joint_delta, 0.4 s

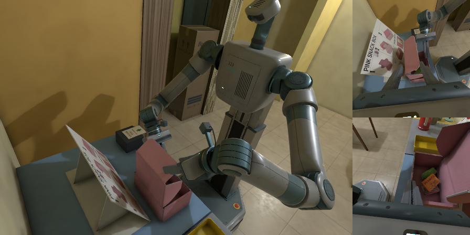R joints 29 22 -39 107 -113 79 -40, 524 21 884, 0 71 -71, 100 0 0, 2. L joints 57 39 -36 93 -83 92 -45, 640 171 1100, 0 -68 -73, -100 0 0, 59. Torso joints 785. Base. Camera 983 491 1595, -59 -60 -55, -76 63 13

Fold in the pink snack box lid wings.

R500500500500500500500498 L532395447460427466547511 B500500500
